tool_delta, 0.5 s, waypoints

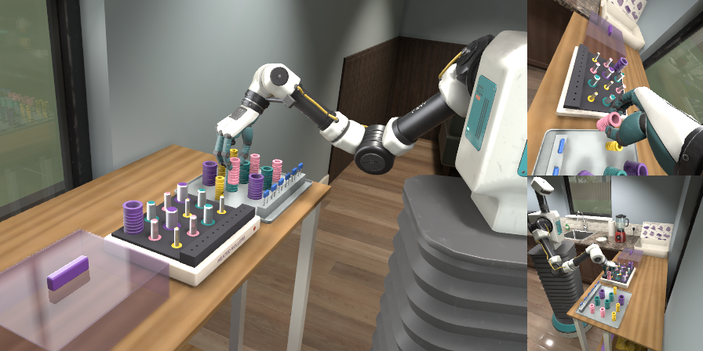R -39 456 1112, 0 100 0, -79 0 -62, 22, tips 15 28 124, 24 66 125, 6 65 125, -10 41 57, -22 41 52. Base. Camera 601, 3 40 92, 100 -7 0

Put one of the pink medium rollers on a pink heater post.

R534613478500500492485t501512497i499494498m500494498r499502498l500500500 B500500500
